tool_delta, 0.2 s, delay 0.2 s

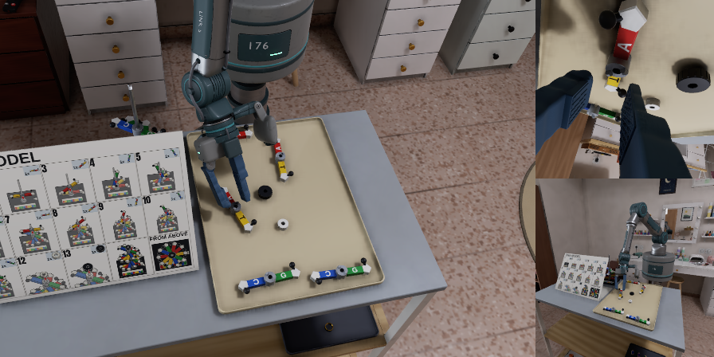R 13 907 619, 33 76 -55, 86 0 52, 33. Base. Camera 962, 6 80 59, 100 -8 0

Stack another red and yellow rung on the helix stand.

R513497527500500500500 B500500500
